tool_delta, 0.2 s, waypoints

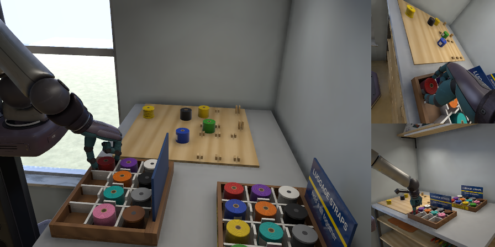R -204 407 656, 0 100 0, 76 0 65, 31, tips 15 15 124, 15 78 126, 7 44 66, -10 42 58, -22 41 52. Base. Camera 455, 1 41 91, 100 -2 0

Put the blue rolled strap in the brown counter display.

R500504483500500500499t500501500m500500506r500499504l501498505
